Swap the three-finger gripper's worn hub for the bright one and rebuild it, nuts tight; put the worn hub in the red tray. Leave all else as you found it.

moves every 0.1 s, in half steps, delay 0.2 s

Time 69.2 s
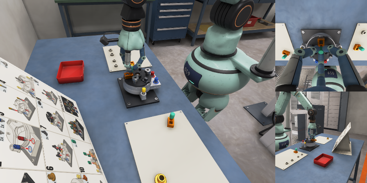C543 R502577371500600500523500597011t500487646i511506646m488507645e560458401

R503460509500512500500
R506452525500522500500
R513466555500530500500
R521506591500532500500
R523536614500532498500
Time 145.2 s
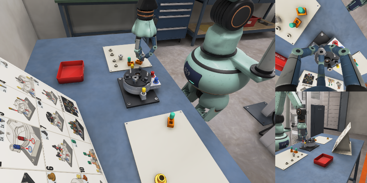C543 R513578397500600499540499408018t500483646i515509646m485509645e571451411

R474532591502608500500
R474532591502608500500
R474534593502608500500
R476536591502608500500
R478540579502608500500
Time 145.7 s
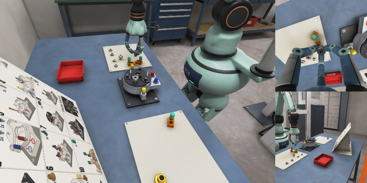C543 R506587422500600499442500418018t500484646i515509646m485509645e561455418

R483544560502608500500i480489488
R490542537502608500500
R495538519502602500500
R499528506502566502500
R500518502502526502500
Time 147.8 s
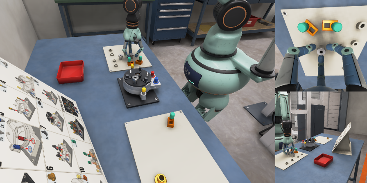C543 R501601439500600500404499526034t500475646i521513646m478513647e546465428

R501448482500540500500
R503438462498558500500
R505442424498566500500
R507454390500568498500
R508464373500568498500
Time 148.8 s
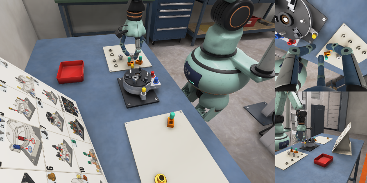C543 R504579399500600501469499595034t500475647i521513647m478512647e563455412

R508480371498568500500
R506494383498568500500
R504522417498568500500
R501542458498562500500
R501542484498538502500
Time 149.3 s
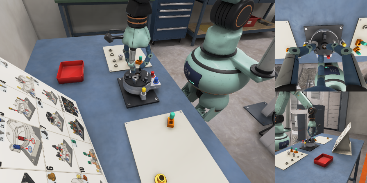C543 R506575366500600501532499595034t500475647i521513647m478512647e564456401

R501532496498514502500
R500518500
hold
hold
hold
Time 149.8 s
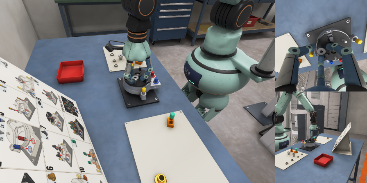C543 R507583363500600500553500585034t500475647i521513647m478512647e559460396

R502500502500498500500t500506500i495497500m505497500
R500500500
R500500500500498500500t500506500i495497500m505497500
R500500500500496500500t500506500i495497500m505497500
R500500500500496500500t500506500i495497500m505497500
R500500500500496500500t500502499i498499499m502499499
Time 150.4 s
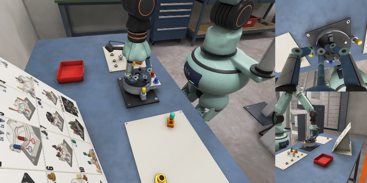C543 R507583363500600500551500586023t500481647i517510647m483510647e559460396

Rt500507496i491495495m510495495
R500500500500490500500t500513493i484490490m517491490
R500500500500448500500t500518490i479487486m522488486
R500500500500406500500t500514493i483489489m518490489
R500498500500388500500t500512494i485490491m516492491
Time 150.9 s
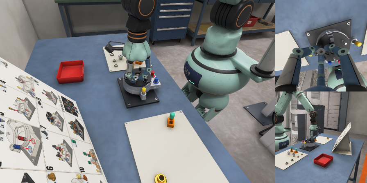C543 R507583363500600500542500591019t500483647i515509647m484509647e559460396

R500498500500384500500t500514493i484489490m518491489
R500498500500382500500t500515492i482488488m520490488
R500498502500380500500t500516492i481488488m521489487
R500498502500382500500
R500498500500382500500m521489488
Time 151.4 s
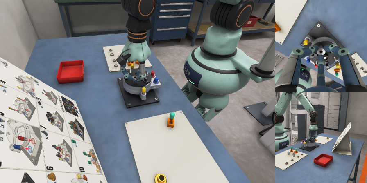C543 R507583363500600500441500581018t500483646i514509646m484508646e559460396

R500498500500380500500
R500498502500380500500
R498498502500384500500
R498500500500384500500
R500500500500382500500
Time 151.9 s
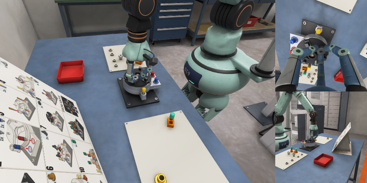C543 R507583363500600500401500483018t500483646i515509646m485508646e559460396

R500498500500380500500
R498498500500380500500
R498500500500382500500
R498500500500382500500
R498498500500382500500
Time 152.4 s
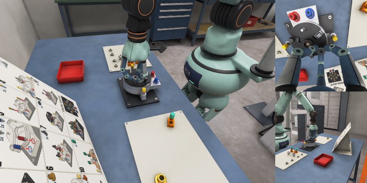C543 R507583363500600500471500404018t500483646i515509646m485508646e559460396

R500498500500384502500
R500500500500384502500
R500500500500380500500
R498500500500380500500
R498500500500380500500
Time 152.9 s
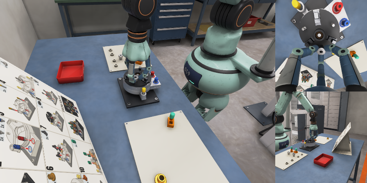C543 R507583363500600500572500431018t500483646i515509646m485508646e559460397

R500500500500388500500
R500500500500430500500
Ri481487488m521490488
Rt500514493i484488490m518491490
R500500500500500500500t500511495i487490492m515493492
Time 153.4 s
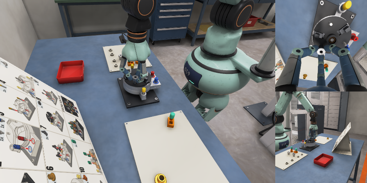C543 R507583363500600500599500511018t500483646i514509646m485508646e559460396

hold
Rt500509496i490493494m512494494
Rt500503499i496497499m504498499
R500500500500502500500t500499500i501500500m499500500
R500500500500504500500t500497500i502501500m497501500
R500500500500512500500t500495499i504502499m496502499
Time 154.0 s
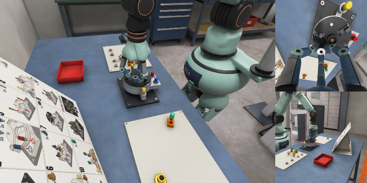C543 R507583363500600500599500511020t500482647i516509647m484509647e559460396

R500500500500552500500t500494499i505503499m496503499
R500500500500594500500t500496500m497502500
R500500500500612500500i502501500
R500500500500618500500
R500500500500620500500
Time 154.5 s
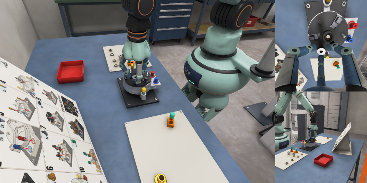C543 R507583363500600500593500463032t500476646i521512646m480512646e559460397

R500500500500620500500
R500500500500620500500
R500500500500618500500
R500500500500620500500
R500500500500618498500
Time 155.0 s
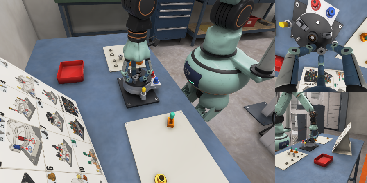C543 R507583363499600500507500400032t500476646i521512646m479512647e559460397

R500500500500618498500
R500500500500618500500
R500500500500616500500
R500500500500618500500
R500500500500620500500
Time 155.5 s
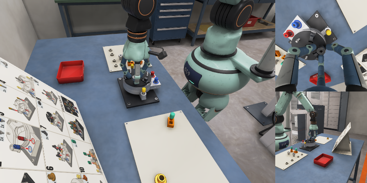C543 R507583363500600500414500449032t500476646i521512646m479512647e559460396

R500500500500620500500
R500500500500618500500
R500500500500618500500
R500500500500620502500
R500500500500618502500
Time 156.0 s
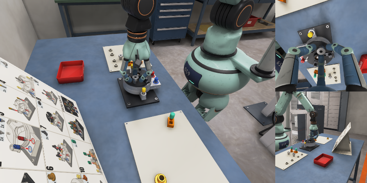C543 R507583363500600500417500555032t500476646i521512646m479512647e559460396

R500500500500616500500
R500500500500618500500
R500500500500618500500
R500500500500610500500
R500500500500568500500
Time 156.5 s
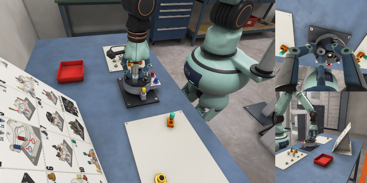C543 R507583363500600500513500599032t500476646i521512646m479512647e559460396

R500500500500524500500
hold
hold
R500500500500498500500t500505500i497498500m504498500
R500500500500496500500
Ri497498500m504497500
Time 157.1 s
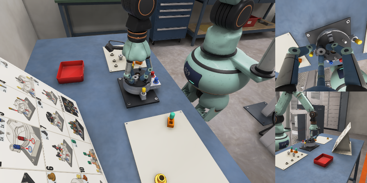C543 R507583363500600500552500585032t500476646i521512646m479512647e559460396

R500500500500496500500t500505500i497498500m504497500
Ri497498501m504497500
R500500500500488500500t500499500i497498501m501500500
R500500500500448500500i496498500m500500499
R500502500500406500500t500507497i493496496m509495496
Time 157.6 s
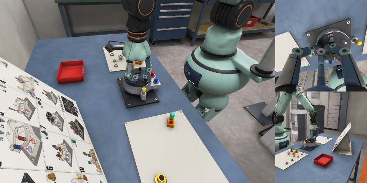C543 R507583363500600500550500587022t500482647i517509646m483510647e559460396

R500502500500386500500t500514494i486492491m517491491
R500500500500384500500t500519492i481488487m523488487
R500500500500382500500t500517492
R500498500500380500500
R500498500500384500500m520488488
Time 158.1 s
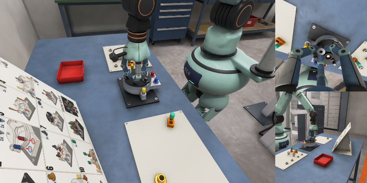C543 R507583363500600500471500596019t500483646i515509646m485509646e559460396

R498500500500382500500
R498500500500382500500
R500498500500382500500
R500498500500382500500
R500500500500380500500
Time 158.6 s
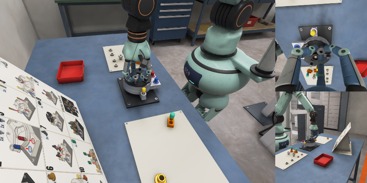C543 R507583363500600500401500516019t500483646i514509646m485508646e559460396

R500500500500380500500
R498500500500382500500
R498500500500382500500
R500498500500384500500
R500500500500382500500
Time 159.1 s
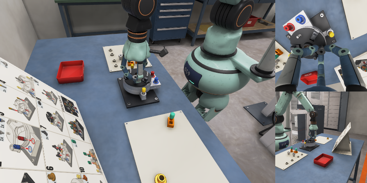C543 R507583363500600500442500418019t500483646i514509646m485508646e559460396

R500500500500382500500i482489489m521489488
R500498500500382500500
R500500500500382500500
R500500500500380500500
R500500500500382500500
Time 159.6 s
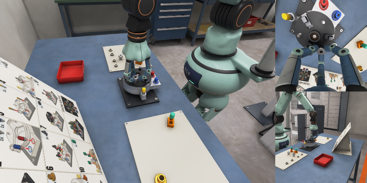C543 R507583363500600500547500411019t500483646i515509646m485509646e559460396

R500500500500382500500
R500500500500390500500
R500500500500430500500
R500500500500474500500
Rt500514493i485491492m518490490
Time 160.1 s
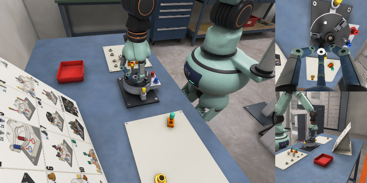C543 R507583363500600500600500500019t500483646i515509646m485509646e559460396

Rt500512495i488493494m515492492
Rt500509496i491494495m512494494
R500500500500502500500t500503498i497498498m504498498
Rt500499500i501500500m499500500
R500500502500504500500t500497500i502501500m497501500
R500500502500512500500t500495500i504502500m496502500
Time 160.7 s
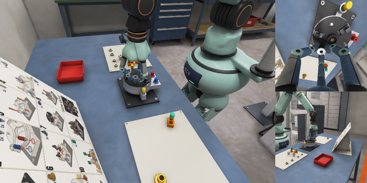C543 R507583363500600500599500511020t500482646i516510646m485510647e559460396

R500500500500552500500t500495500i504502500m495502500
R500500500500594500500
R500500500500614500500m498501500
R500500500500616500500
R500500500500618500500
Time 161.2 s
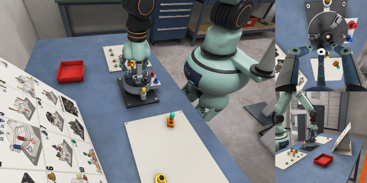C543 R507583363500600500593500463032t500476646i520512647m479512647e559460397

R500500500500620500500
R500500500500620500500
R500500500500618500500
R500500500500620500500
R500500500500618500500
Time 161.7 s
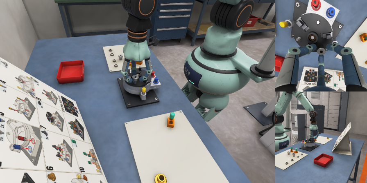C543 R507583363499600500507500400032t500476646i521512647m479512647e559460397

R500500500500618500500
R500500500500618500500
R500500500498618500500
R500500500498618500500
R500500500500616500500
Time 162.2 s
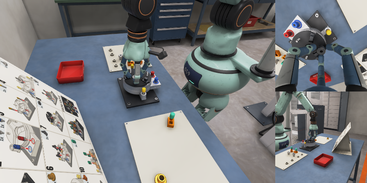C543 R507583363500600500413500450032t500476646i521512647m479512647e559460396

R500500500500618500500
R500500500500620500500
R500500500500620500500
R500500500500620500500
R500500500500616500500
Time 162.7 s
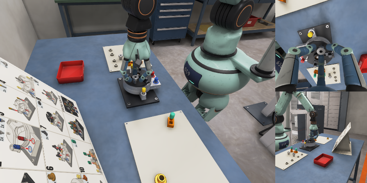C543 R507583363500600500417500556032t500476646i521512647m479512647e559460396

R500500500500620500500
R500500500500618500500
R500500500500616500500
R500500500500610500500
R500500500500570500500
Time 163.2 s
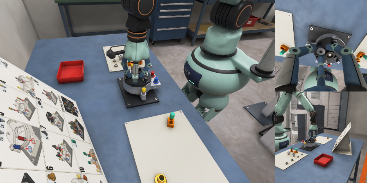C543 R507583363500600500513500599032t500476646i521512647m479512647e559460396

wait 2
R500500500500500500500
hold
Rt500505500i496497500m504497500
R500500500500498500500
Rt500505500i496497500m504497500
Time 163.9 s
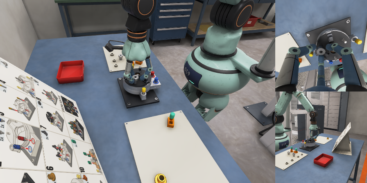C543 R507583363500600500552500585032t500476646i520512647m479512647e559460397

R500500500500496500500t500505500i496497500m505497500
Rt500501500i496498500m505497500
R500500500500496500500i498499500m501500500
R500500500500488500500t500506497i492496496m508495495
R500502500500450500500t500513494i485491491m516491491
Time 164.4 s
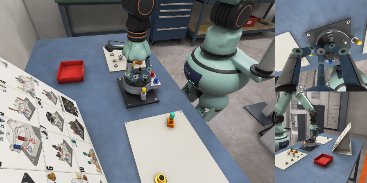C543 R507582363500600500550500587022t500481647i516509647m483509648e559460397

R500500500500406500500t500518492i480488487m521488487
R500500500500386500500t500516492
R500500500500382502500m521490488
R500498500500380502500
R500498500500380500500
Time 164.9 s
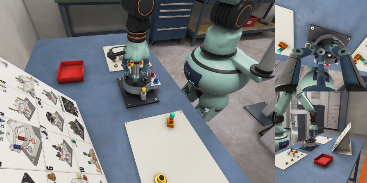C543 R507583363500600500483500599018t500483646i514509646m484508646e559460396

R500500500500382500500
R500500502500380500500
R500498502500382500500
R500498500500380500500
R500500500500382500500
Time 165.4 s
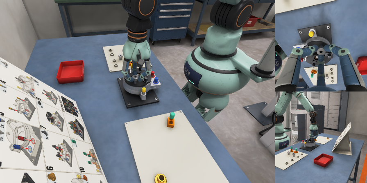C543 R507583363500600500404500527018t500483646i515509646m485508646e559460397

R500500500500382500500
R498498500500382500500
R498498502500382500500
R500500500500382500500
R500500500500382500500
